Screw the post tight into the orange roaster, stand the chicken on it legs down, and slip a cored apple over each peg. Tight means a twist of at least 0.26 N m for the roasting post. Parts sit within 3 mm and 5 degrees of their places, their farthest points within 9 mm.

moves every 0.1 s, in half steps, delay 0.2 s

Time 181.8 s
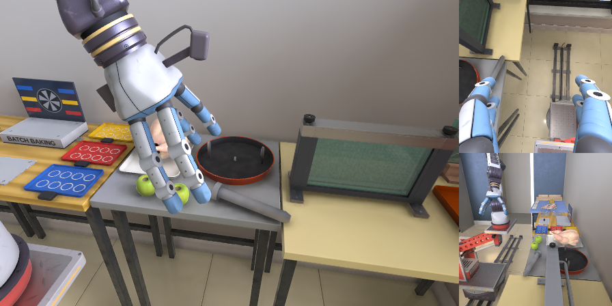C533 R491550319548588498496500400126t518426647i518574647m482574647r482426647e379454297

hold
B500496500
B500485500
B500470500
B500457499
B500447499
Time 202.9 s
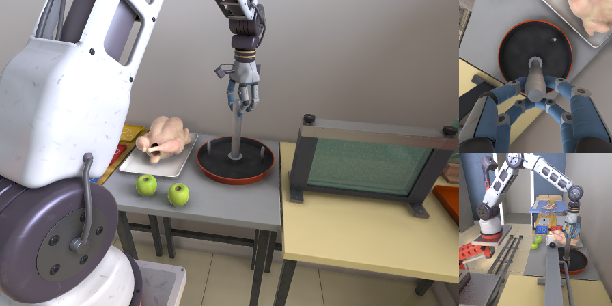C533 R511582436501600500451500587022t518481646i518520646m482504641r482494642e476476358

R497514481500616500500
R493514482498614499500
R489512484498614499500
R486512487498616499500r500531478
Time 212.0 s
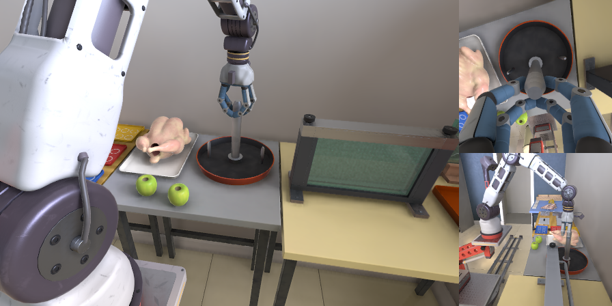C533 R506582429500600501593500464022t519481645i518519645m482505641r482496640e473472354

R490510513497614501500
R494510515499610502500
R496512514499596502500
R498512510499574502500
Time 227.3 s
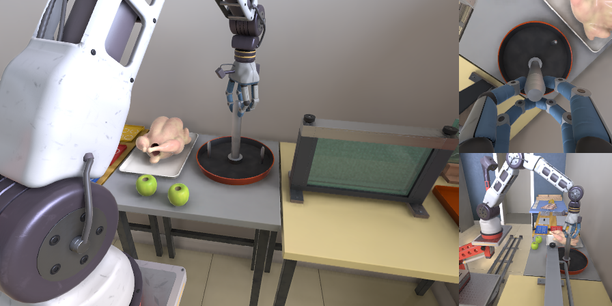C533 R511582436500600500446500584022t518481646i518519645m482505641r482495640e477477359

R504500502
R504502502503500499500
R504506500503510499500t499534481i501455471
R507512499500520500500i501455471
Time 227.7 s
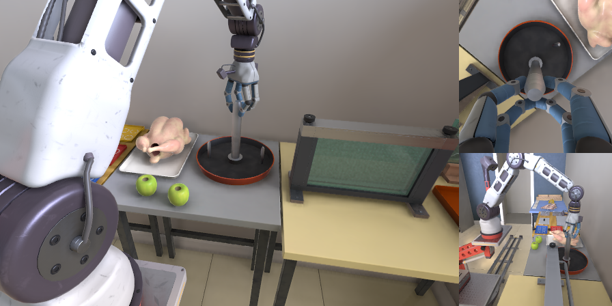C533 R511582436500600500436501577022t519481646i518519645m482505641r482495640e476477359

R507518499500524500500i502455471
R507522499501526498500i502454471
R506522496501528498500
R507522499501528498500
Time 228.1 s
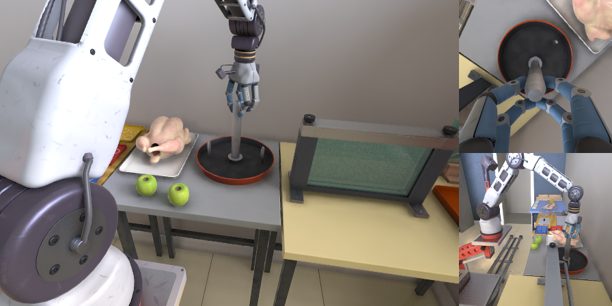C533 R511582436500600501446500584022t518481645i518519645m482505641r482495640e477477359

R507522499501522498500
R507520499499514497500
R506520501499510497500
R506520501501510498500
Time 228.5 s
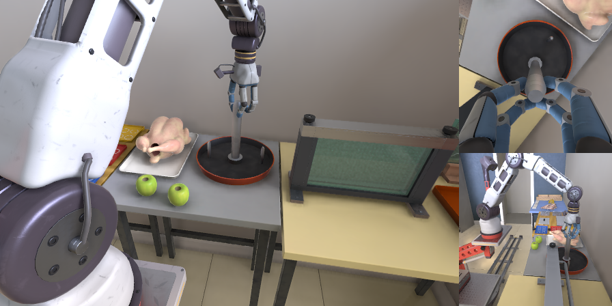C533 R511583435500600501461499592022t517481645i518519645m482505641r482495640e477476358

R507520499501512498500
R507520499499512497500
R507520499499512497500
R507520499501512498500
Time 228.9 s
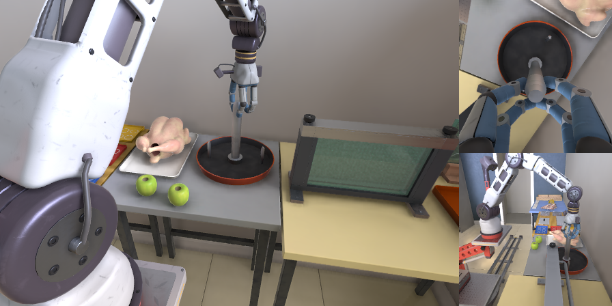C533 R511583435500600501467499594022t517481645i518519645m482505641r482495640e477476358

R507520499501514498500
R507520499500514496500
R507520499500514496500
R507520499499512497500
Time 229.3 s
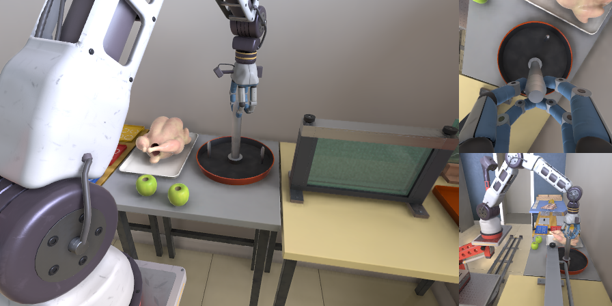C533 R511583434499600501473499596022t516481645i518519645m482505641r482495640e477476358

hold
hold
R508514501499506497500
R509510500499508497500
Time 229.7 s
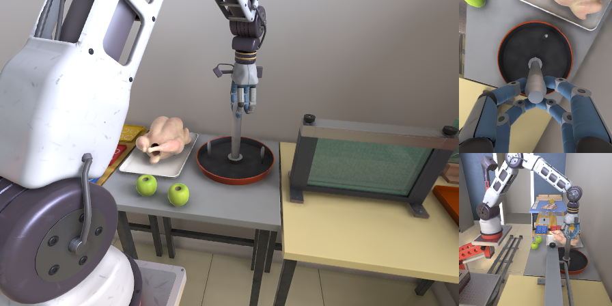C533 R511583434500600501477499597022t516481645i518519645m482505641r482495640e477476358

R509510500501518498500
R508510497501526498500
R502500501500498500500
hold
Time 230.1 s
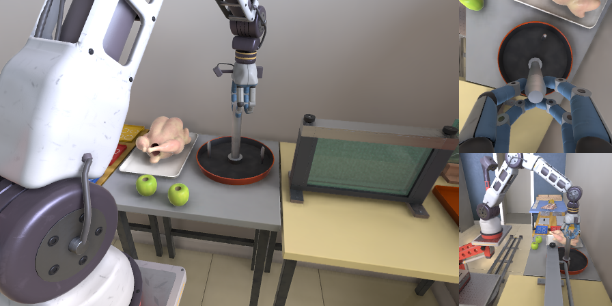C533 R511583434499600501483499599022t516481645i518519645m482505641r482495640e477476358

R504502502
hold
hold
Rt501530486i500457477m500471482r500528482
Rt501523490i500466483m500479488r500520489
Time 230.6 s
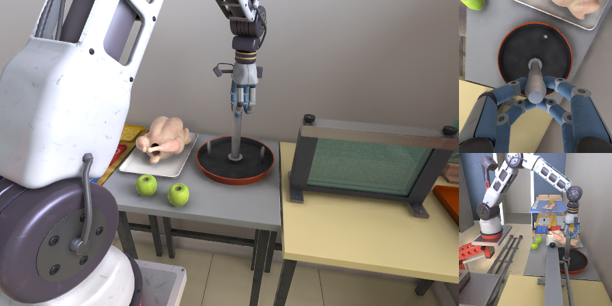C533 R511583434499600501480499598021t517481645i518519645m482505641r482495640e477476358

Rt501497502i500494501m500511507r500489507
Rt501455502i500546503m500561507r500439507
Rt501424485i500568493m500587493r500413493
Rt500436484i500568486m500578482r500422482
Rt500464482i500540484m500544480
Rt500486489i500524484m500521486r500480486
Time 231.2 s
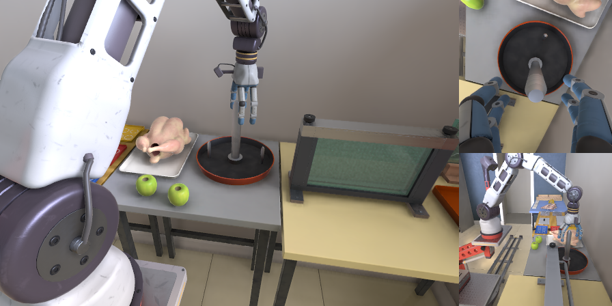C533 R512583434499600501480499598126t518422642i518568647m482571647r482428647e477476358

Ri500513490
hold
hold
hold
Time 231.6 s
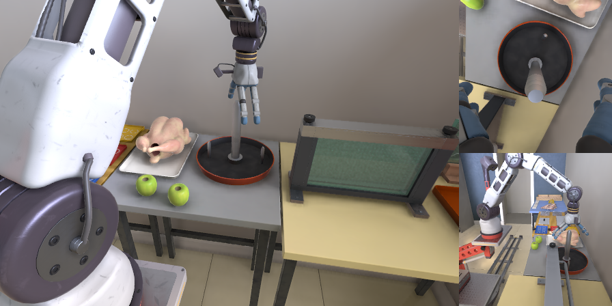C533 R512583434499600501480499598126t518400628i518600630m482602629r482398629e477476358

R500474500t500504504i500496503m500496503r500504503
R496450500500504500500t500503503
R477440507497520501500t500512508i500482512m500483512r500518512
R454452515495536502500t500502501i500498501m500498501r500502501
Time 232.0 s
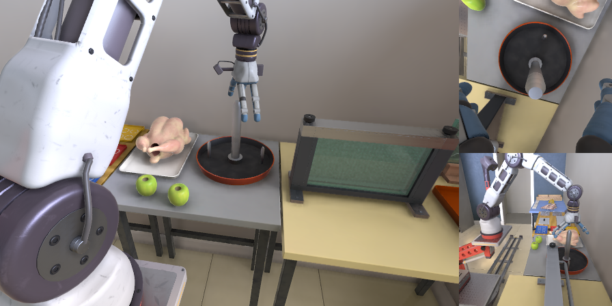C533 R511579434499600501481499598126t518402629i518599631m482600630r482400630e477475357

R436482520493550501500t500504503i500496503m500496503r500505503
R427514522491560500500t500496498i500506495m500505496r500495496
R421534526491562500500
R421534524492562499500t500497498
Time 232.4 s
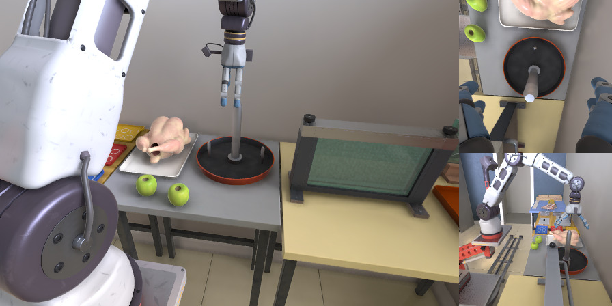C533 R501572437498600497510503599126t518407633i518592636m482594635r482407635e472473357

R421536524493564497500m500501499
R421534524493564497500
R420532523494564495500
R421534524494564495500
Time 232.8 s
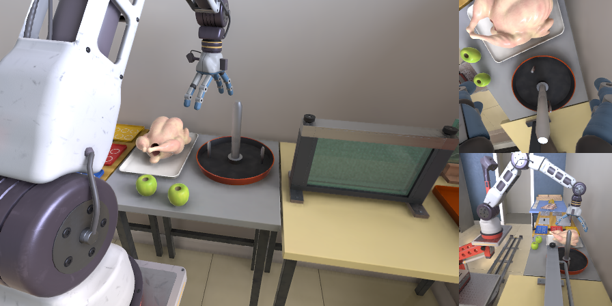C533 R484579443497600492554508584126t518404632i518595633m482597633r482404633e466477363

R420534523494564493500
R421534524494562493500
R420534523495562491500
R421534524495564491500
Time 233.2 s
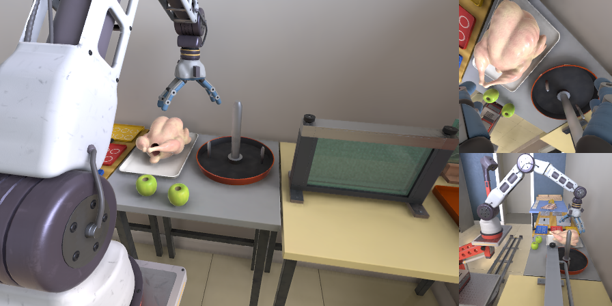C533 R467587448497599489587508549126t518404631i518595633m482597633r482404633e459482370

R424532523497562492500
R431530522497558492500
R445522515499546493500
R462516512500530496500
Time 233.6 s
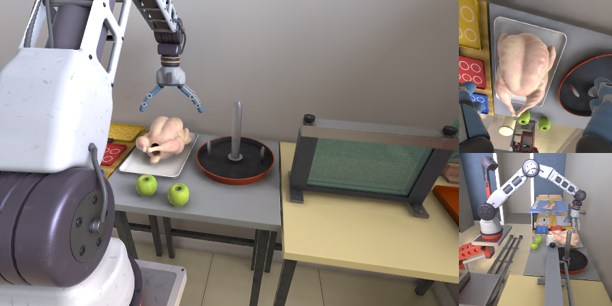C533 R452593453498599487599504511126t518404631i518595633m482597633r482404633e451488377

R482506505501516498500
hold
R500500500
hold
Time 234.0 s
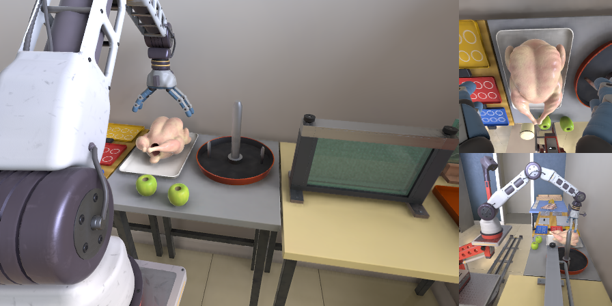C533 R444597456498599486599500486126t518404631i518595633m482597633r482404633e447492380

R500504500
R500524496
R500550491500498500500
R500562489
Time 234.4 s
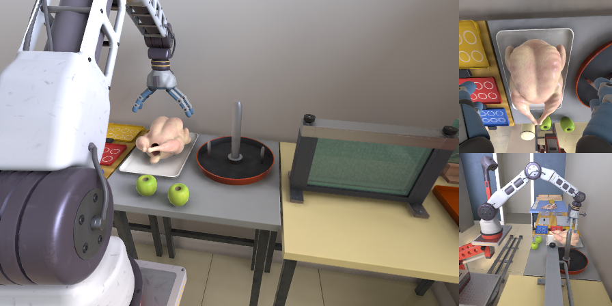C533 R444597456498599487599500486126t518404631i518595633m482597633r482404633e447492380

R500562491
R500560491
R500556491
R499548493
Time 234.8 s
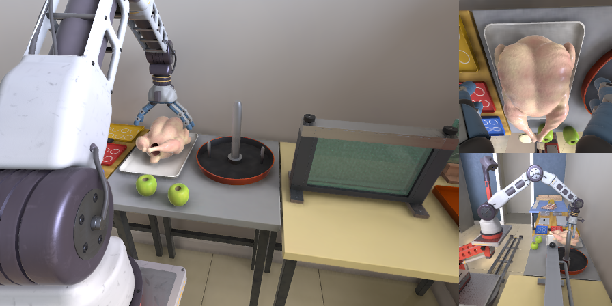C533 R443610454498599486599500487126t518404631i518595633m482597633r482404633e446496383

R500540496
R500524496
hold
hold
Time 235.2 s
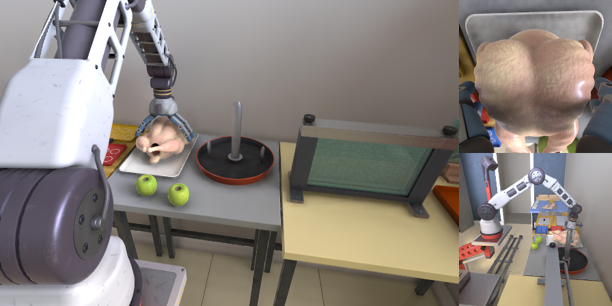C533 R443620452498599486599500487126t518404631i518595633m482597633r482404633e446500386

hold
Rt500503502i500498501m500499500r500502501
Rt500506505i500494504m500495502r500505503
Rt500509507i500491506m500492505r500509506
Rt500510508i500489507m500490507r500511507
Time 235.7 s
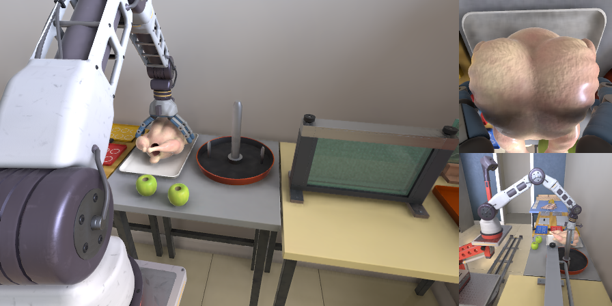C533 R443620452498599487599500487126t518406633i518594633m482596633r482405633e446500386

Rt500511507i500489507m500489507r500511507
Rt500511507i500489507m500489507r500511507
Rt500498498i500490506m500489507r500511507
Ri500502499m500502499r500505503
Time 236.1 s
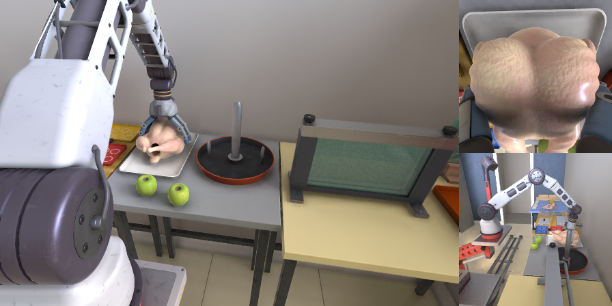C533 R443620452498599487599500487126t518417641i518583641m482584640r482417641e446500386

Rt500513505i500480507m500482506r500518506
Rt500529510i500456509m500458509r500543509
R500502500t500540509i500437505m500439506r500563505
Rt500539508
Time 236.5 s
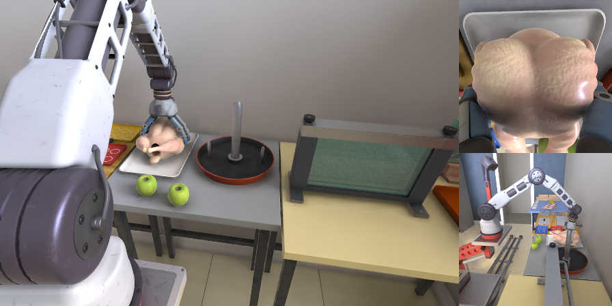C533 R443620452498599487599500487126t518417641i518581643m482582642r482419643e446500386

hold
Ri500443503m500444504r500558503
R500504500500500500500i500443503
hold
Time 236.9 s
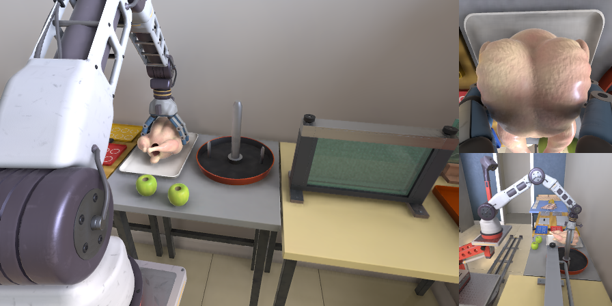C533 R443620452498599487599500487126t518424645i518574645m482575645r482426645e446500386

hold
R500496500
R500486500
R500466500
R502440501m500445503r500558502
R504416500505502504500
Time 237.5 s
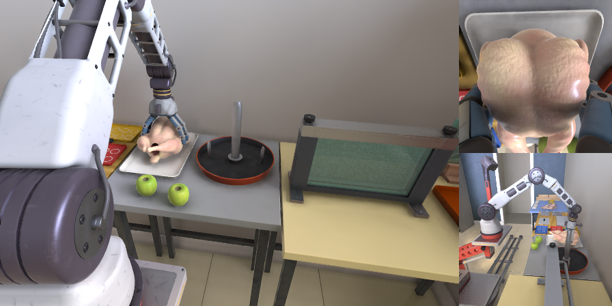C533 R443619452499599487599500487126t518424645i518573645m482574645r482426645e446500385

R510400498510506507500
R518406493518510513500
R524424491526514516500
R527446488528518515500
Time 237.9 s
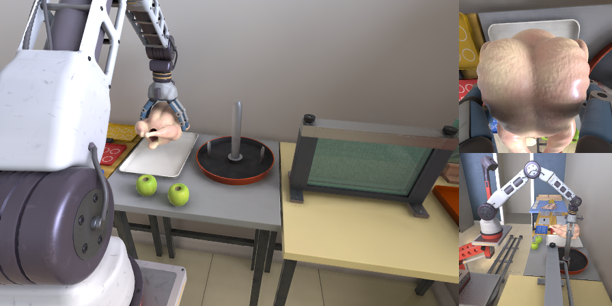C533 R445602452495600492599504484126t518424645i518573645m482574645r482426645e448490379

R527456488531520514500
R528462486532520512500
R528460486532520508500
R525460487531522503500
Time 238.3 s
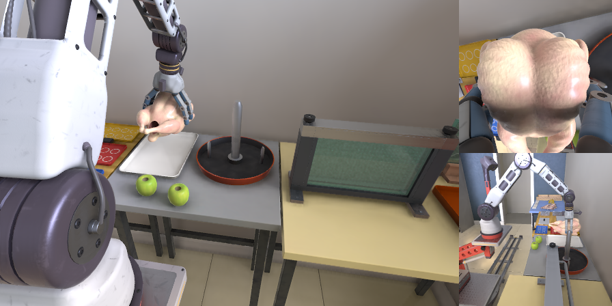C533 R450592450485597516595519474126t518424645i518574645m482574645r482426645e453477365

R528460486530522500500t500533505r500559502
R528460486532522497500
R526460485531522494500
R526460485528522491500
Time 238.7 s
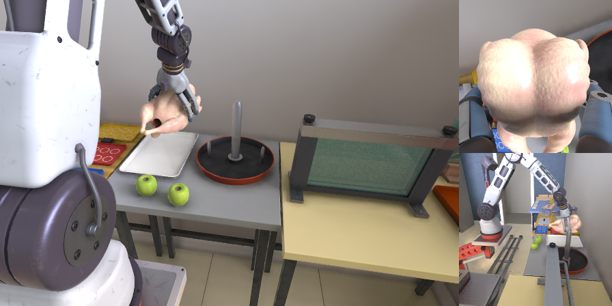C533 R456585448487590541589528465126t518424645i518574645m482574645r482426645e455468352

R525460487527522488500
R525460487527522484500
R526462485526524481500
R528464486524524480500
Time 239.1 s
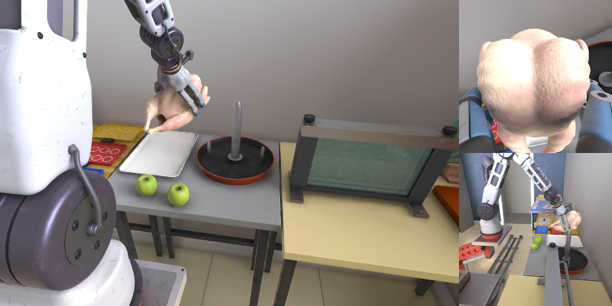C533 R461577446503579561585530457126t518424644i518574645m482574645r482426645e453462342

R531466485521524478500
R528464486519524476500
R525462487516526474500
R526462490514526473500
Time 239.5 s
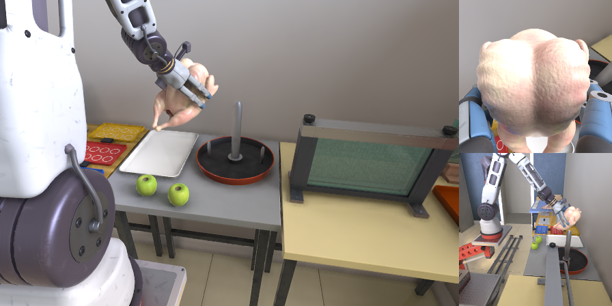C533 R468569444526566571581526447126t518424644i518574645m482574645r482426645e450459335

R526462490511526474500t501532505i500442502r500560501
R524464491510528474500
R523462493510528474500
R522464495507530475500
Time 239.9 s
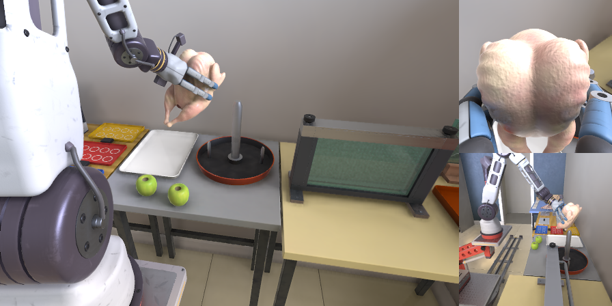C533 R474563442548553570575518436126t518424644i518574645m482574645r482426645e447459335

R522464495504532476500
R519468496503532477500
R520468494503532477500
R520468494503534479500
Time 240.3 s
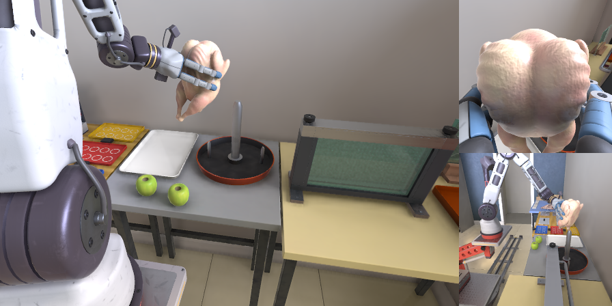C533 R479555440571539559561509421126t518424644i518574645m482574645r482426645e443461340

R519468496500534480500
R519470497501536483500
R519470497500536485500
R519470497501538487500
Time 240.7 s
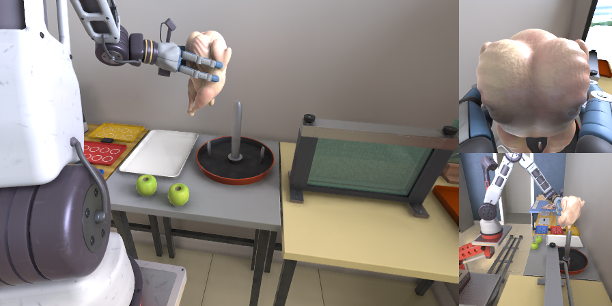C533 R485548438590524537538501407126t518424644i518574645m482574645r482426645e440465348

R519470497500538489500
R521474498501538492500
R526474496502538495500t501531506r500561501
R544476495502532496500
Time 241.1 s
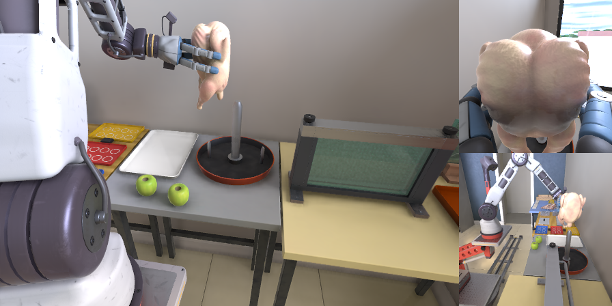C533 R489543437598517514514499401126t518424644i518574645m482574645r482426645e439471357

R562480493501526498500
R570486490500516500500
R565492492500506500500
R551492494
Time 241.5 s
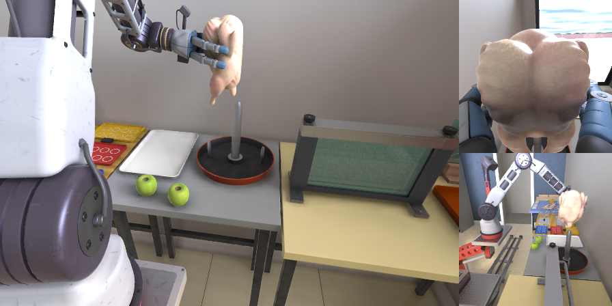C533 R500539435598514488488500401126t518424644i518574645m482574645r482426645e443476364

R535496496
R517494497
hold
Rr499562501
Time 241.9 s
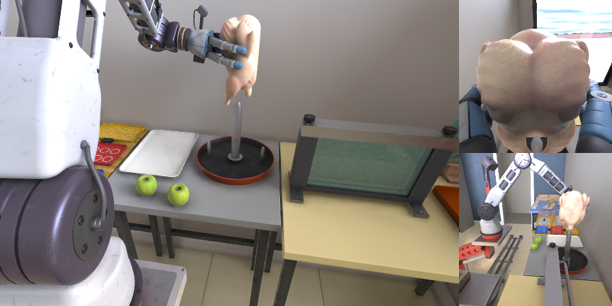C533 R510539433598514487487500401126t518424644i518574645m482574645r482426645e448476364

hold
R498500499
R496516500500502500500
R493534501501502498500
R495538502
R496534500
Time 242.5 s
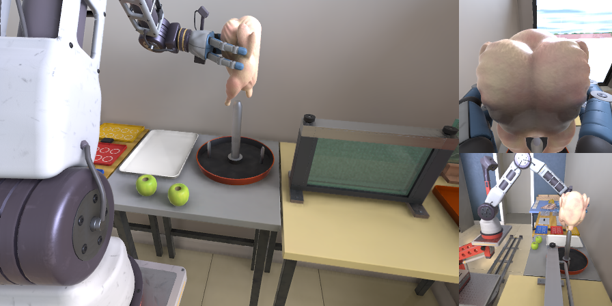C533 R510540433598514487486500401126t518424644i518574645m482574645r482426645e448476365

R498528499
R498528499
R500526500
R500530500
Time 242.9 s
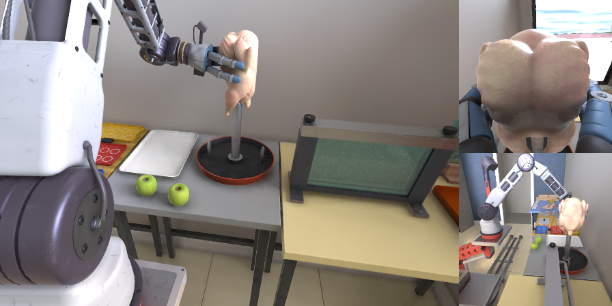C533 R509549434598513486486501401126t518424644i518574645m482574645r482426645e448480369

R500540500t501530506i499442502m499445503r499563501
R498550499
R498558499
R498558499
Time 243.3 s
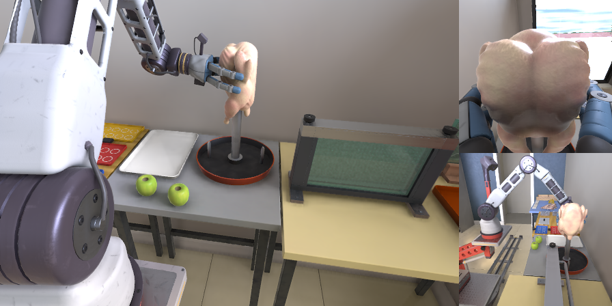C533 R509556434598513486486501401126t518424644i518574645m482574645r482426645e448484373

R500560500
R500560500
R500560500
R498556499
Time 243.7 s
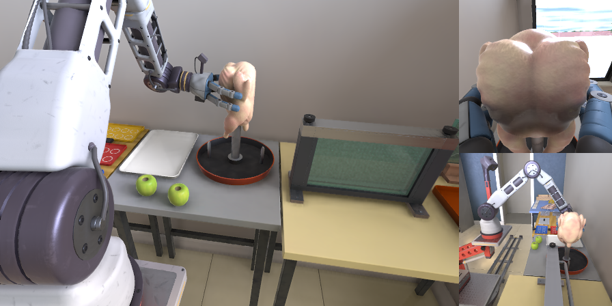C533 R509568434598513486486501401126t518424644i518574645m482574645r482426645e448491379

R498544499
R501530498
R501516498t501529506i499442502m499445503r499564501
R500510500
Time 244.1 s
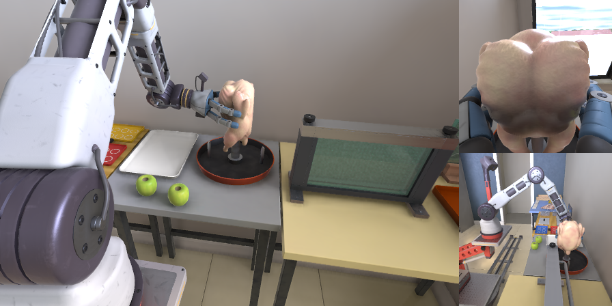C533 R509581434598513486486501401126t518424644i518574645m482574645r482426645e448499385

hold
hold
hold
R501500498
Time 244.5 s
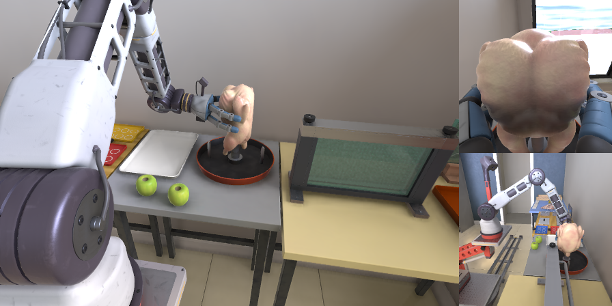C533 R509585434598513486486501401126t518424644i518573645m482574645r482426645e448501386

R502500496
R502500496
Ri499442502m499445503r499565500
hold
hold
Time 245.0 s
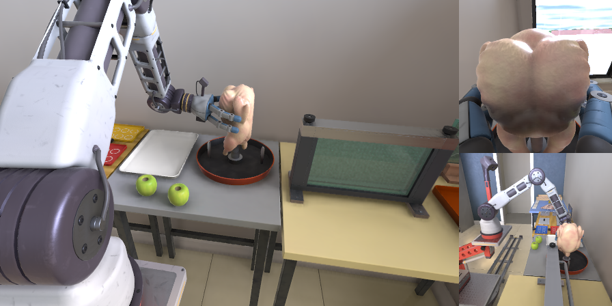C533 R509585433598513486486501401126t518424644i518573645m482574645r482426645e448501386

R500504500t501514504i499474506m499474506r499527506
Rt500499500i500500501m500500501r500500501
Ri500501500m500501500r500499500
hold
Rt500501501i500499501m500499501r500501501
Rt500500501i500499501m500499501r500501501
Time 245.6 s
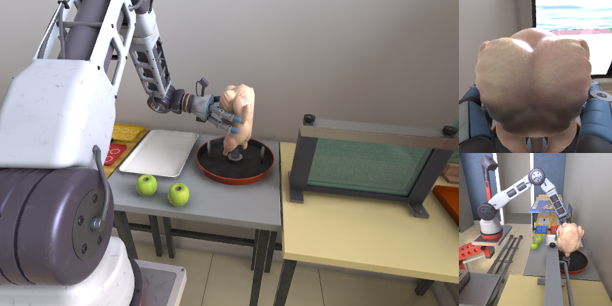C533 R509585433598513486486501401126t518421643i518576645m482577644r482422645e448501386

Rt500497500i500502500m500502500r500498499
Rt500496498i500504497m500504498r500496497
Rt500495496i500508495m500506496r500492494
Rt500494495i500509494m500508494r500491493
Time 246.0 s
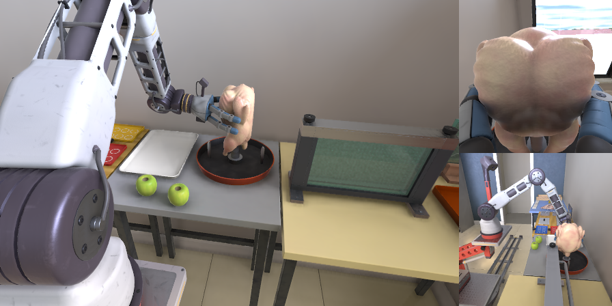C533 R509585433598513486486501401126t518419643i518579644m482580644r482421644e448501386

Rt500493494i500510493m500508493r500490493
Rt500492493i500510493m500509493r500490493
Rt500491492i500511492m500511493r500489493
Rt500490491i500512492m500512492r500489493
